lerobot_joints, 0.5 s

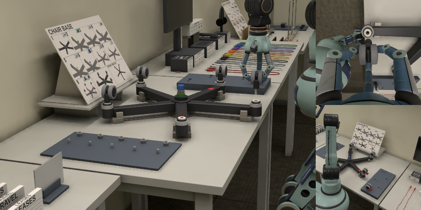R joints -44 8 144 -11 23 83, 190 202 151, -1 1 -100, 87 -49 -1, 36, tips 0 -28 145, 25 13 146, -19 12 144. Torso joints 285. Base. Camera -111 2016 582, 34 -90 -28, -94 -34 -2
{"j1.pos": -44.1, "j2.pos": 8.3, "j3.pos": 143.6, "j4.pos": -11.3, "j5.pos": 23.3, "j6.pos": 83.4, "grip.pos": 26, "thumb_x.pos": 0.0, "thumb_y.pos": -27.8, "thumb_z.pos": 145.3, "index_x.pos": 24.6, "index_y.pos": 13.2, "index_z.pos": 145.7, "middle_x.pos": -19.2, "middle_y.pos": 12.2, "middle_z.pos": 144.5, "t1.pos": 285.2, "forward.pos": 0.0, "left.pos": 0.0, "turn_left.pos": 0.0}

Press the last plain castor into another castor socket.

{"j1.pos": -44.5, "j2.pos": 10.1, "j3.pos": 143.9, "j4.pos": -9.5, "j5.pos": 20.4, "j6.pos": 83.3, "grip.pos": 15, "thumb_x.pos": 0.0, "thumb_y.pos": 2.7, "thumb_z.pos": 129.5, "index_x.pos": -10.4, "index_y.pos": -12.7, "index_z.pos": 118.7, "middle_x.pos": 8.8, "middle_y.pos": -4.8, "middle_z.pos": 126.5, "t1.pos": 285.2, "forward.pos": 0.1, "left.pos": 0.1, "turn_left.pos": 0.0}
